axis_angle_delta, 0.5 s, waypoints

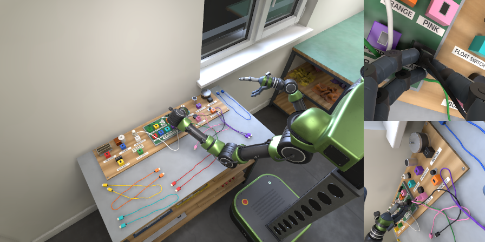R 562 -69 1025, 69 37 -62, -44 -46 -77, 126, tips 0 -75 145, 12 74 146, -12 74 146. L 682 349 866, 31 -11 -94, 36 -90 23, 3, tips 0 11 145, 12 -14 146, -12 -5 147. Base. Camera -48 812 1995, 51 -33 -79, -56 -83 -2

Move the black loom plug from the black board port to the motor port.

right position: 0.0 0.0 0.0; rotation: 0.99 0.09 -0.05 0.1; thumb: 0.0 0.0 0.0; index: 0.0 0.0 0.0; middle: 0.0 -0.1 0.0
left position: 0.1 -0.1 0.1; rotation: 0.08 -0.99 -0.09 0.2; gripper: 0.0; thumb: 0.0 -3.6 -2.6; index: 0.0 3.1 -1.7; middle: 0.0 3.0 -1.9
base: 0.0 0.0 0.0
